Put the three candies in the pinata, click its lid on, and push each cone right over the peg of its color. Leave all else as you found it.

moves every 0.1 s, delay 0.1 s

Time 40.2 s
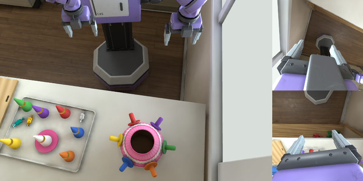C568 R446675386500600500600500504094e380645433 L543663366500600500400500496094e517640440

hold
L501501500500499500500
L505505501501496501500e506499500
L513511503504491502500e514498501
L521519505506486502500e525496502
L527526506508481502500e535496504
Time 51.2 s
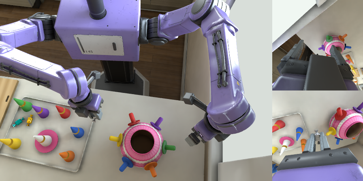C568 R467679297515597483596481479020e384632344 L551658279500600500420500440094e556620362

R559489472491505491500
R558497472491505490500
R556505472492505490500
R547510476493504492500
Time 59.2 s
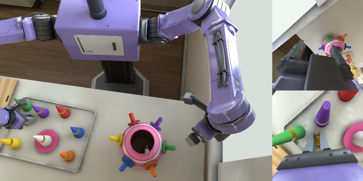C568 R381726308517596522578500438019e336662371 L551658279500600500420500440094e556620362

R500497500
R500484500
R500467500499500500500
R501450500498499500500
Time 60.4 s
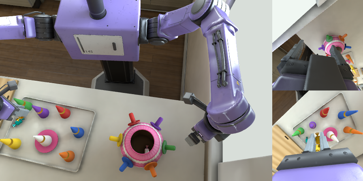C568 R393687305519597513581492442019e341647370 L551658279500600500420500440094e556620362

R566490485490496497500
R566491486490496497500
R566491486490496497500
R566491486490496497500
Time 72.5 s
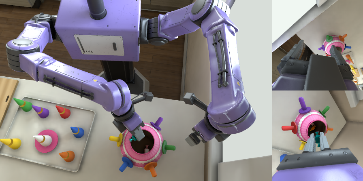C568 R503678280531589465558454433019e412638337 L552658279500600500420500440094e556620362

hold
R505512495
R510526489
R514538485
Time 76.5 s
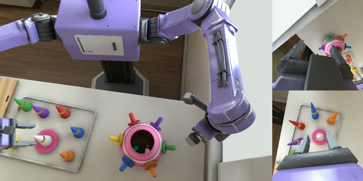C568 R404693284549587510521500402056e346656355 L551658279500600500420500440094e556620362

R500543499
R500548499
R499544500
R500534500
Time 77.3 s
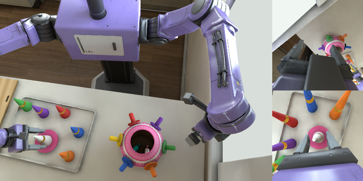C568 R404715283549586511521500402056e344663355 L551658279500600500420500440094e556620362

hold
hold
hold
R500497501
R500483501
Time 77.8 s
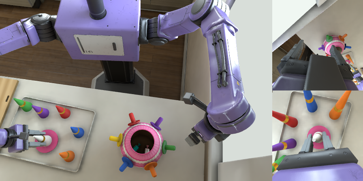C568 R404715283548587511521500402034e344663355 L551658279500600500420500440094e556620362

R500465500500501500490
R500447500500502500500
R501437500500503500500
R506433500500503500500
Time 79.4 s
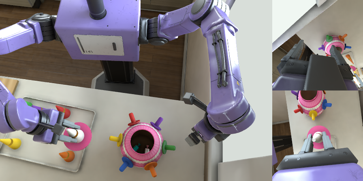C568 R450670280548588494487500401033e371641342 L551658279500600500420500440094e556620362

R568491495499512500500e553487490
R568494495499512500500e556490492
R568498495499513499500e558495494
R568504495499513499500
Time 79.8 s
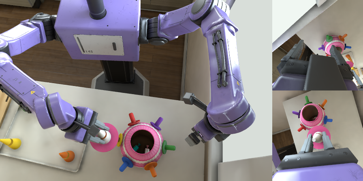C568 R478667278546588486471500404033e390637338 L551658279500600500420500440094e556619362

R565510494499512498500
R556513495499510498500
R544512495499508498500
R526508497499505499500
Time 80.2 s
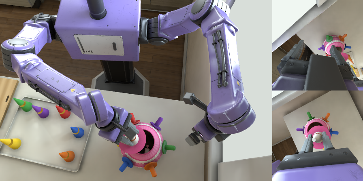C568 R501669277544587480457500409033e410638337 L552658279500600500420500440094e556620362

R511504498
hold
hold
hold
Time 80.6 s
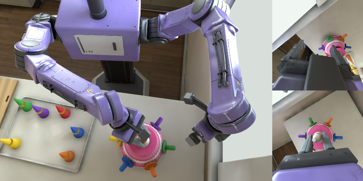C568 R507671276544587477453500411033e417640337 L552658279500600500420500440094e556620362

R500506500502500499500
R500512501505500498500
R499516501505500498500
R499515501504500499500
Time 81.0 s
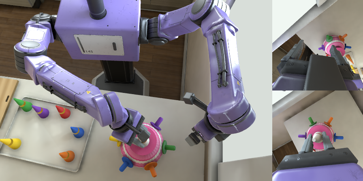C568 R507673276545587479454502411033e416641337 L552658280500600500420500440094e556620362

R499514501
R499513501
R500515502
R500519501
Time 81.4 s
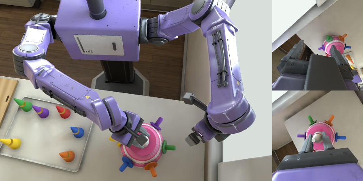C568 R507677276546587480453504412033e415642335 L551658280500600500420500440094e556620362

R500519500
hold
R500519501
hold
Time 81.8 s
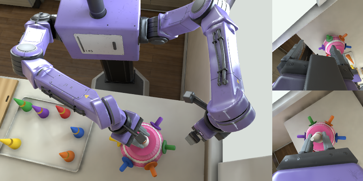C568 R507677276547585479453504412033e413643335 L552658280500600500420500440094e557620362

hold
R500510500501500502500
R500502500500500501523
R500501499500500500500
R500497499
hold
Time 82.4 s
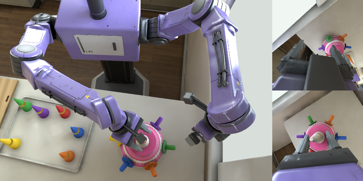C568 R507678276547585479453504412056e413643335 L551659279500600500420500440094e556620362

R499495502 L498499502500499500493
R498482501 L491499500500495500500
R496467501 L483498498500490500489
R492450502 L473496497500484500500
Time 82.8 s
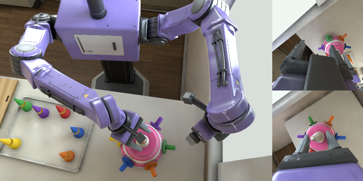C568 R507675276548585479453504412056e413642335 L551658280500600500421500439087e556619362

R485445504500500501500 L468494498500480500491
R469460504501500503500 L464493498500479500500
R452484504502500505497 L464494498500479500493
R438505502503500506500e450488503 L464496497500479500500
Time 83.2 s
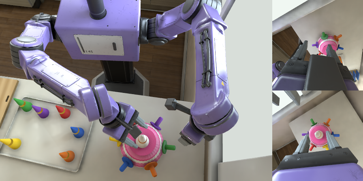C568 R502658277547586479453504412056e414636339 L541657279500600500436500423067e548616361

R433516501503500507500 L463497496500478500496
R432520501504500507500 L463498496500478500500e477496496
R433521502504500508500 L464499497500478500500
R433522502504500508500 L465500498500479500500
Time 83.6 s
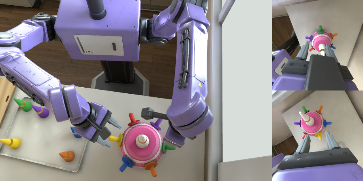C568 R480661277540590482453503412053e396633340 L528655277500600500459500409056e538614360

R433523502503500508500 L465501497500479500500
R432522502503500507500 L465502497500479500500
R432521502503499507497 L465502497500479500500
R433521502504499508500 L470502498500482500500
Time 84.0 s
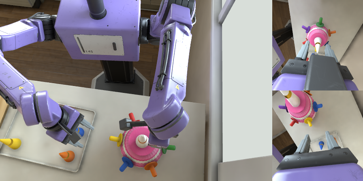C568 R456669278532594485453502412053e379634344 L515655276500600501484501401056e529613358

R434522502504500508500 L477501498500486500500
R434522502504500508500 L487501499500492501500
R433522502504500508500
R433521502503500508500
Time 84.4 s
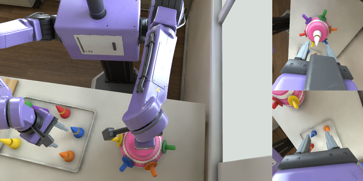C568 R433676279524596489453502412050e367636349 L506656276500600501503501400056e523614357

R433521502503500508500
R433521502503500508497
R432521501504500508500
R432521501504500508500
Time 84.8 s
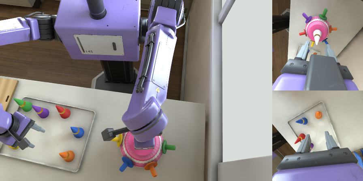C568 R409683280516599493453501412047e357639355 L506656276500600501504501400056e523614357

R433521502504500508500
R435521502503499508500
R438519502503499507500
R444517501502500506500
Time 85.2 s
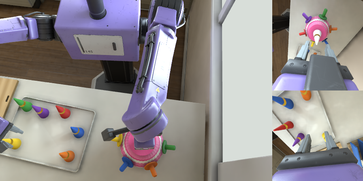C568 R386690280507600497453501412047e351642359 L506656276500600501504501400056e523614357

R454514501502500505500
R472509501501500504500
R487504500
hold
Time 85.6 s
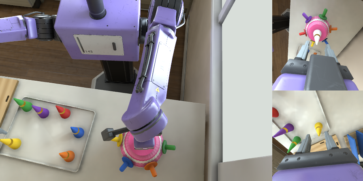C568 R369696281501600499453500411047e347644362 L506656276500600501504501400056e523614357

hold
hold
hold
hold
hold
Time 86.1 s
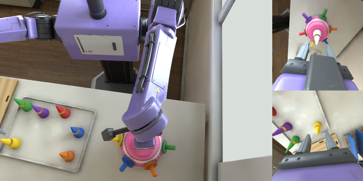C568 R368696281500600499453500412047e347644362 L506656276500600501504501400056e523614357

hold
R500513500500500500497 L501513502499500499500
R500528499501500500496 L501528503
R500543500 L500542504e504496508
R500548499500500500496 L500547502
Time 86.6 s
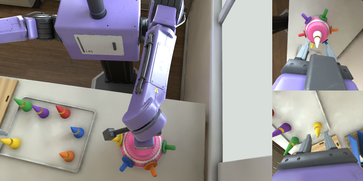C568 R368702280500600500453500412043e347646362 L506662276501600500504500400056e523613358

R500544500 L500544500
R500534500 L501534500
R501520501500500500500 L500520500
hold
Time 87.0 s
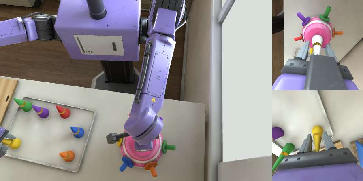C568 R368716280500600500453500412039e345651360 L506676276501600500504500400056e524613358

L500502501
R500499500500500500496 L500500501500500500471
hold
R500500500500500500496 L500500500
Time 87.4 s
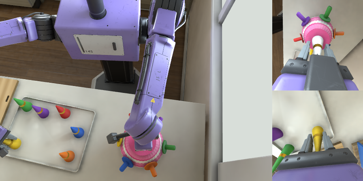C568 R368717280500600500453500412035e344652360 L506678277501600500504500400036e523613358

hold
R500500501500500500496
hold
R500497500500500500496 L500500500499500500490
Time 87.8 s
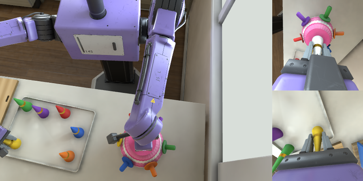C568 R368717280500600500453500412031e344652360 L506678277501600500504500400033e523613358

R500484500500500500505 L500499500499502500500
R501467500499499499500 L500500500499504500500
R502449500499499497500 L500504500499504500500
R504439500499498494500 L501508500
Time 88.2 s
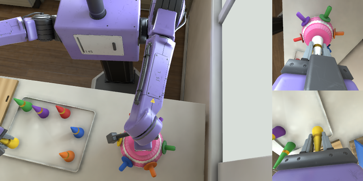C568 R368711280501600500454500411030e345650361 L506678277501600500501500400033e524613358

R515439500498497491500 L501509500
R530445501496496487500 L501509500500501500500
R548461501494495484500
R560477502493495481500
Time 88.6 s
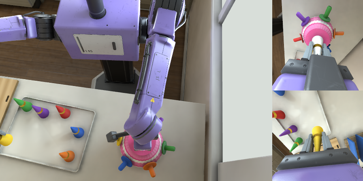C568 R375690281513599496457502410030e346645363 L506678277501600500500500400033e524613358

R567491503493495480500
R570497504493494479500
R570499504492494478500
R570499504492494478500
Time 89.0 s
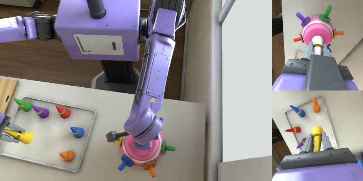C568 R398686282536593489464503407030e345647364 L506678277501600500500500400033e524613358

R570498504492495478500
R570498504492495478500
R570498504492495478500
R569498505492494477500
